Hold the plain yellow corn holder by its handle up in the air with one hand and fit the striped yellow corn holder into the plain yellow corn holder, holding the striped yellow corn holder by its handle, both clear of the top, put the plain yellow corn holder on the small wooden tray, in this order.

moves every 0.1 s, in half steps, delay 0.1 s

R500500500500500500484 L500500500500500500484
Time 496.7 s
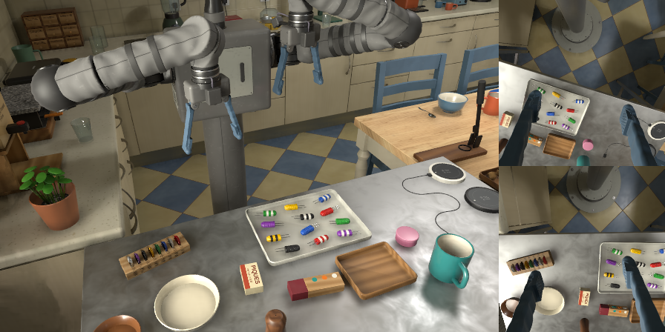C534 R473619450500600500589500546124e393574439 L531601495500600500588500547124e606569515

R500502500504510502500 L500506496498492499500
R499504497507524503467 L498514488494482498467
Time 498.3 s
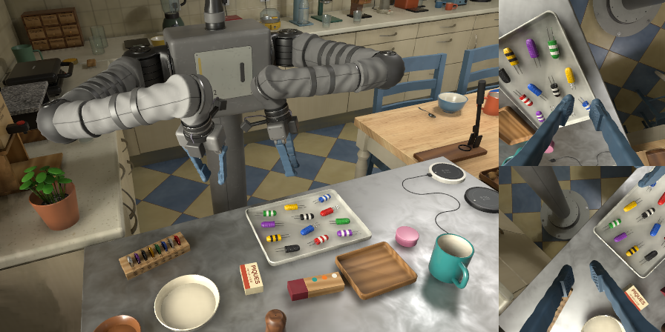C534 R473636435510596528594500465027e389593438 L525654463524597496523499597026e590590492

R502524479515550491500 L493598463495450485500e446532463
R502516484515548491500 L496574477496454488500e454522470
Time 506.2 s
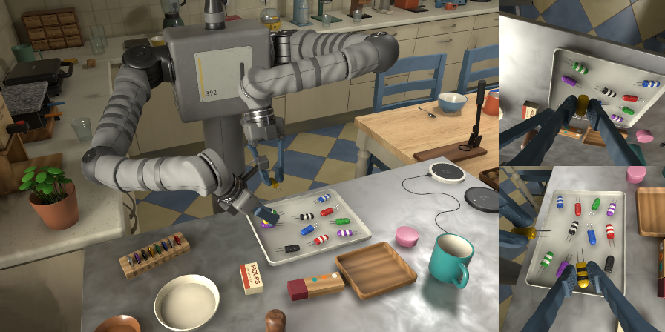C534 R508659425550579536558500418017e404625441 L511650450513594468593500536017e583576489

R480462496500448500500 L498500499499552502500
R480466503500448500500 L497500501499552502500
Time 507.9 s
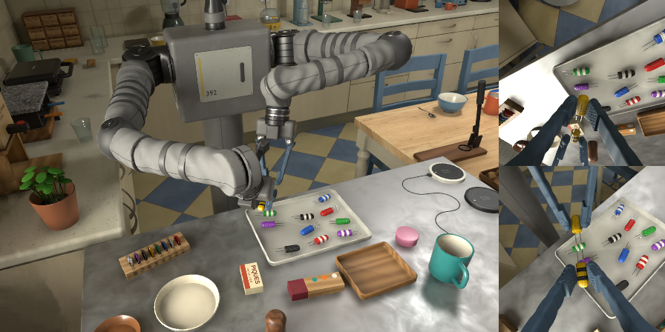C534 R503650429519578559596498471017e420605435 L510651450490594467596500470017e595578498

R511500532
R510500530
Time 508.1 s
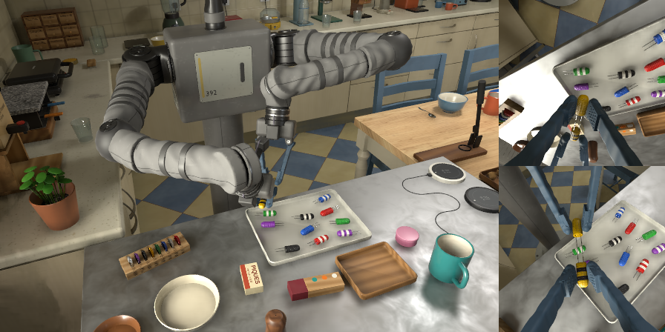C534 R504650431520578559596497472017e419606435 L510651450490594467596500470017e595578498

R509500525
R508500523
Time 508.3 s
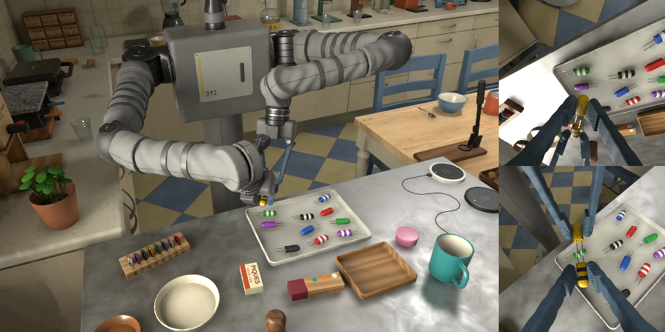C534 R504650433520578559596497472017e419607435 L510651450490594467596500470017e595578498

R506500517
R506500517
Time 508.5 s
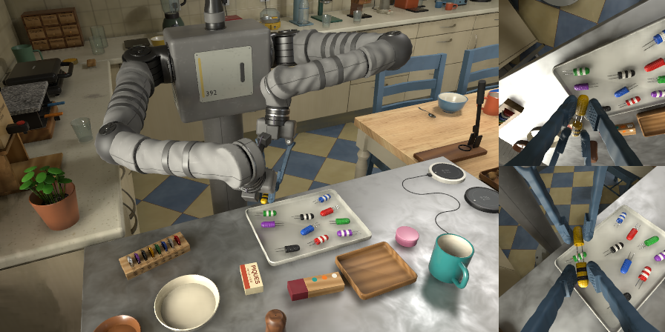C534 R505650435520578559596497472017e419608436 L510651450490594467596500470017e595578498

R505500515
hold
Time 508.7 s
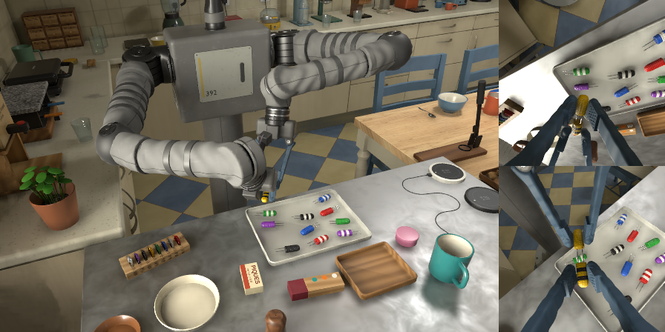C534 R506650437520578559596497472017e419608436 L510651450490594467596500470017e595578498

hold
hold
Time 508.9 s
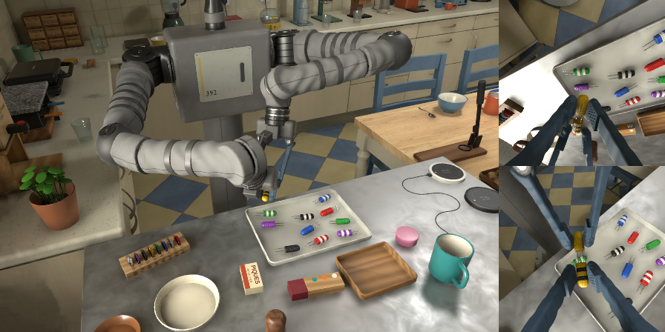C534 R506650438520578559596497472017e419609436 L510651450490594467596500470017e595578498

hold
R501500507
R503500514
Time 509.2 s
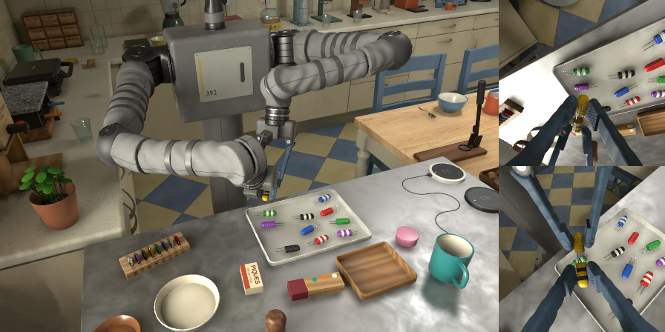C534 R506650438520578559596497472017e418609436 L510651450490594467596500470017e595578498

R507500520
R508500523
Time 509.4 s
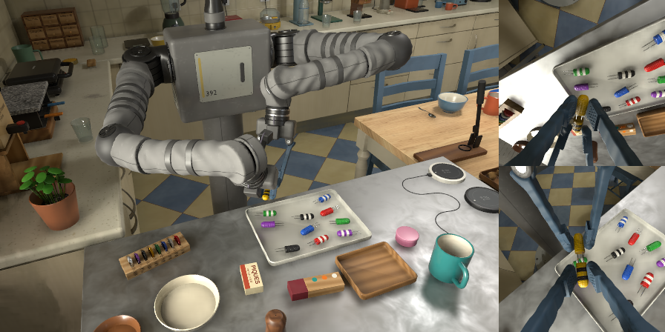C534 R506650439520578559596497471017e418609436 L510651450490594468596500470017e595578498

R508498527
R510498530e503518503 L500498496
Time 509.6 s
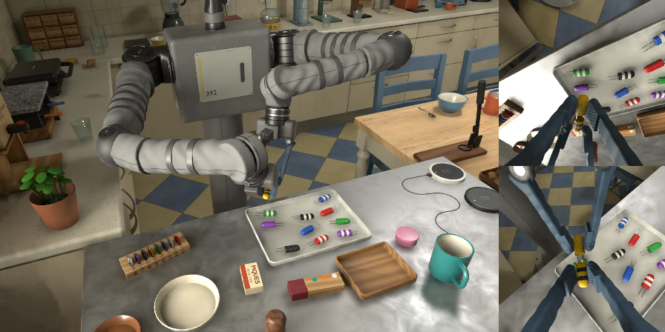C534 R507650440520578559596497471017e418609436 L510651450490594468596500470017e595578498

R507498525
R508500527
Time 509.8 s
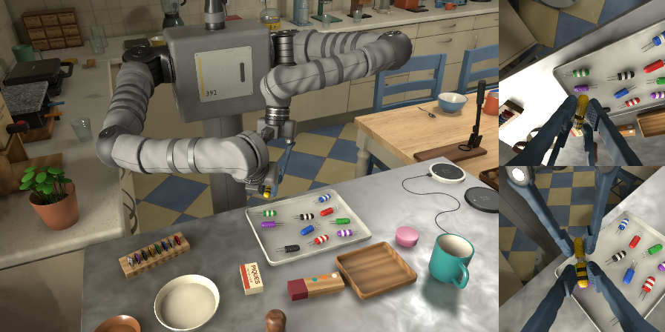C534 R507650442520579558596497471017e418610436 L510651451490594468596500471017e595578498

R507500525
hold
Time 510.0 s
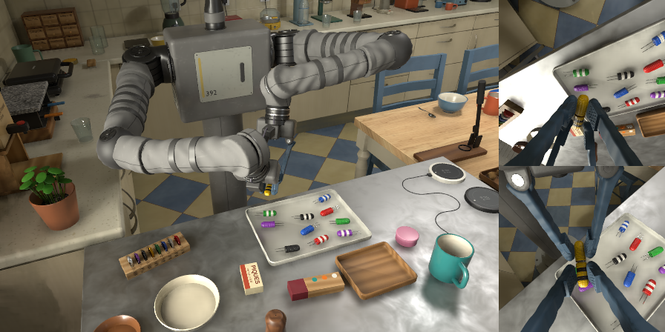C534 R508650443520579559596498471017e418611436 L510650451490594468596500470017e595578498

R501500507
R500500500
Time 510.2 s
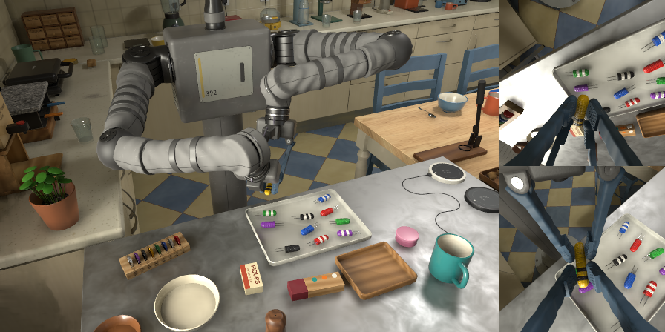C534 R508650444520579558596497471017e418612436 L510651451490594468596500470017e595578498

R498500495
R497500490
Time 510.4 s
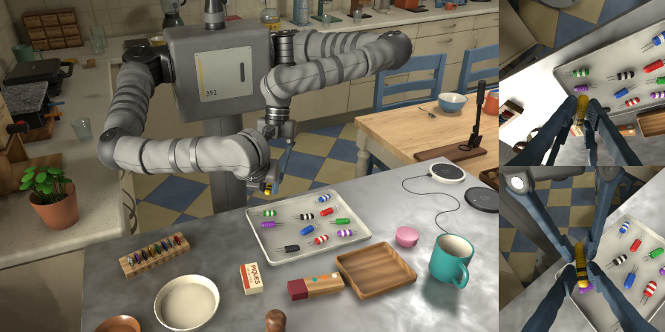C534 R508650443520579559596497471017e418612436 L510651451490594468596500470017e595578498

hold
hold
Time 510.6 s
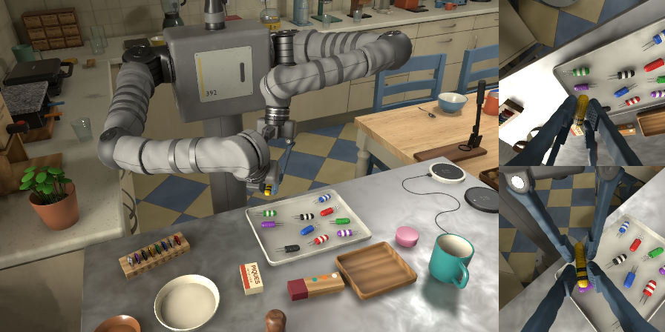C534 R507650443520578559596497471017e418611436 L510650450490594468596500470017e595578498

hold
hold
R499500497500500500523
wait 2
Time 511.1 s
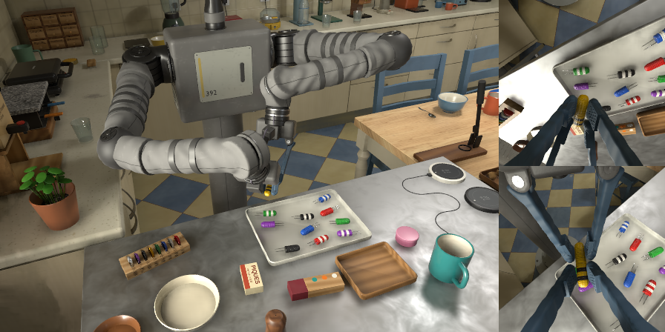C534 R507650443520578559596498472017e419611436 L510650450490594467596500470017e595578498

hold
hold
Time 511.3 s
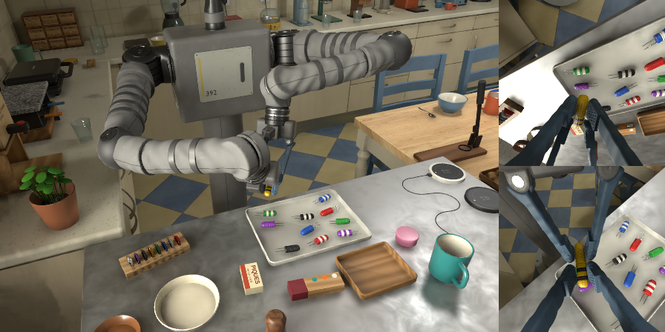C534 R507650443520578559596498471019e419611436 L510650450490594467596500470017e595578498

hold
R497498497
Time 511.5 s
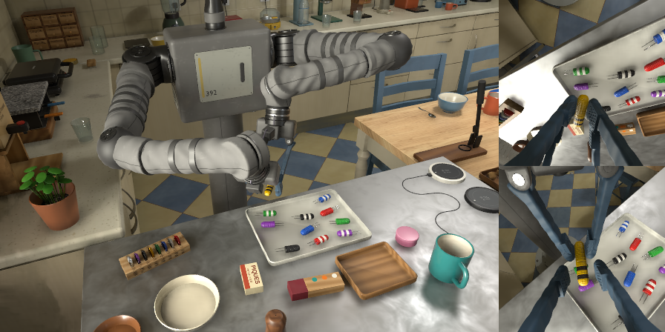C534 R507650442520578559596498471040e419611436 L510650450490594467596500470017e595578498

R496494488
R486482475 L506500496
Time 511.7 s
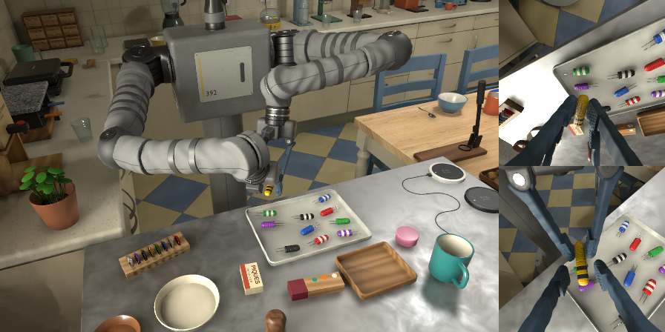C534 R507650442520578559596498472040e418611436 L510650450490594467596500470017e595578498

R474468457 L517502490500498500500
R459452451 L541506473500494500500
